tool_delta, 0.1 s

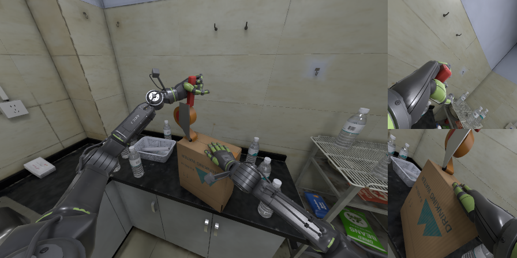R 98 425 439, -10 89 45, -17 -46 87, 30, tips 54 104 75, 27 143 97, 5 154 102, -17 146 97, -40 123 85. L 57 89 555, 97 -3 -23, -21 31 -93, 9, tips -3 -23 121, 22 -56 73, 11 -38 65, -8 -35 63, -20 -33 61. Base. Head 29 28. Camera 1464, 0 47 88, 100 0 0

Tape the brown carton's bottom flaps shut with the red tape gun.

R500494509504500499498t502498502i501497503m501497504r499498502l500499502 L492501507500502498499t500497500i500499498m501498493r500499495l500500497 B500500500 E500500
